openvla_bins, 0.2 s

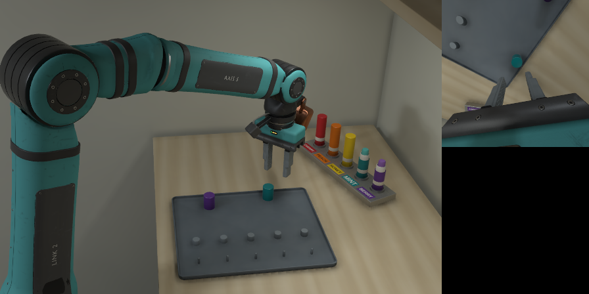R 134 49 1372, 0 86 51, -80 -30 52, 42. Camera 823, 0 -86 -51

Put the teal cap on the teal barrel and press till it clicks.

122 137 130 128 128 128 96
